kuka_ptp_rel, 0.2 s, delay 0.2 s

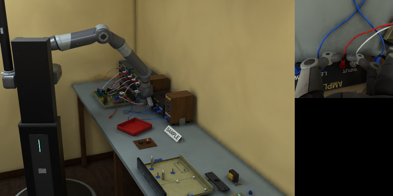R joints 80 72 9 70 -2 37 -116, 307 -651 847, 25 -6 -97, 90 38 21, 13, tips 0 -19 158, 30 123 158, 0 17 160, -30 123 159. Torso joints 922. Base. Camera -2178 -606 1860, 93 -2 -36, -2 -100 0

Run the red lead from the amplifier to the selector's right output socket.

PTP_REL {A1 -4.31, A2 -5.17, A3 -4.74, A4 10.83, A5 7.60, A6 -8.98, A7 15.28}
GRIP(14.9)
